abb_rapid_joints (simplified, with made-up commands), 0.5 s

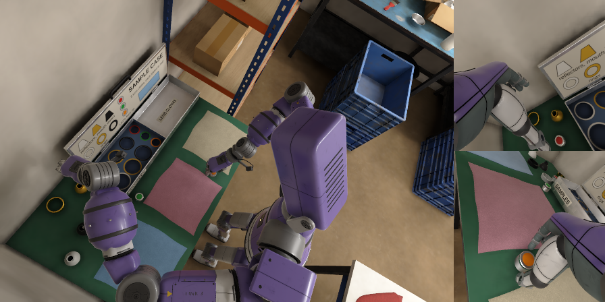R joints 66 71 -110 130 7 -31 54, 261 -167 24, 0 0 -100, 70 72 0, 29, tips 15 16 124, 15 78 125, 6 43 75, -10 41 66. L joints 92 33 -72 80 -126 74 -134, 621 148 282, 0 0 -100, -100 0 0, 96, tips 15 12 123, 21 -106 124, 4 -106 125, -13 -107 122. Torso joints 520. Base. Camera 298 282 1175, -3 -45 -89, -87 -43 25
T_ROB_R: MoveAbsJ [65.8,71.0,-110.1,129.6,7.1,-31.3,53.6], v10, fine, tool0;
T_ROB_R: g_MoveTo 29.4;
T_ROB_R: Set_thumb [15.0,16.1,124.2];
T_ROB_R: Set_index [15.2,77.6,125.4];
T_ROB_R: Set_middle [5.9,43.3,74.6];
T_ROB_R: Set_ring [-10.0,40.7,66.2];
T_ROB_L: MoveAbsJ [92.1,33.5,-71.8,80.3,-126.4,74.5,-134.4], v10, fine, tool0;
T_ROB_L: g_MoveTo 96.0;
T_ROB_L: Set_thumb [15.0,12.0,123.1];
T_ROB_L: Set_index [21.1,-105.6,124.2];
T_ROB_L: Set_middle [4.0,-106.2,125.3];
T_ROB_L: Set_ring [-12.6,-106.9,121.5];
Set_torso [520.5];
Set_base [0.0,0.0,0.0];

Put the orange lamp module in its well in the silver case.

T_ROB_R: g_MoveTo 17.2;
T_ROB_R: Set_thumb [15.1,24.7,124.3];
T_ROB_R: Set_index [15.4,68.8,125.5];
T_ROB_R: Set_middle [5.9,43.2,74.6];
T_ROB_R: Set_ring [-10.0,40.8,66.4];
